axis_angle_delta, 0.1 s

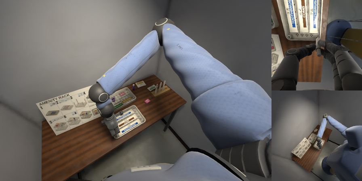R 452 45 172, 0 1 -100, -97 -25 -1, 4, tips 0 -13 176, 15 12 178, -15 14 177. Base. Head -15 47. Camera 134 -24 867, 66 -18 -73, -27 -96 0

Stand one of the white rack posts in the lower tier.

position: 0.3 0.0 -1.4; rotation: 0.36 0.93 0.06 0.5; gripper: 0.0; thumb: 0.0 0.5 -0.2; index: 0.0 -0.3 -0.1; middle: 0.0 -0.5 -0.2
base: 0.0 0.0 0.0
head: 0.1 0.0
